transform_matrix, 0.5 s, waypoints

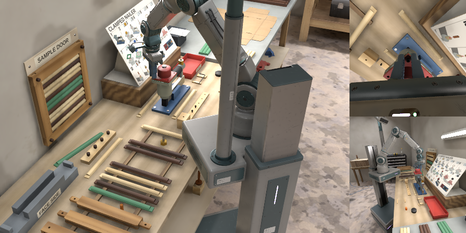R 489 243 190, 0 0 -100, 99 15 0, 13. Base. Camera -1114 654 1179, 77 -24 -59, -31 -95 -1
matrix: -0.152 0.988 -0.003 0.489 0.988 0.152 -0.001 0.243 -0.001 -0.003 -1.000 0.190; gripper: 0.013
base: 0.000 0.000 0.000

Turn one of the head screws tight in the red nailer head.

matrix: -0.477 0.879 -0.002 0.488 0.879 0.477 -0.002 0.242 -0.001 -0.003 -1.000 0.191; gripper: 0.000
